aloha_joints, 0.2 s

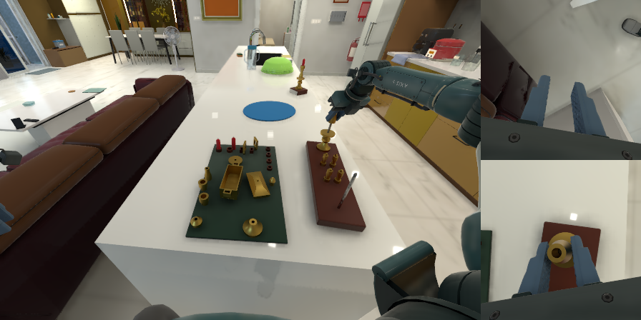R joints 108 64 -114 54 -80 58 1, 590 -601 175, 49 -11 -87, -22 -98 0, 24. L joints 101 53 -105 78 -83 85 -51, 530 361 121, 0 1 -100, -97 -25 0, 27. Torso joints 446. Base. Head -22 38. Camera 110 -32 487, 73 -29 -62, -37 -93 0
[1.760, 0.923, -1.840, 1.369, -1.443, 1.485, -0.892, 0.24, 1.881, 1.112, -1.989, 0.940, -1.389, 1.016, 0.021, 0.22, 0.446, 0.000, 0.000, 0.000, -0.383, 0.664]

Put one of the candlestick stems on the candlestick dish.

[1.760, 0.923, -1.840, 1.370, -1.443, 1.485, -0.891, 0.24, 1.853, 1.116, -1.989, 0.943, -1.385, 0.990, 0.020, 0.00, 0.446, 0.000, 0.000, 0.000, -0.382, 0.664]
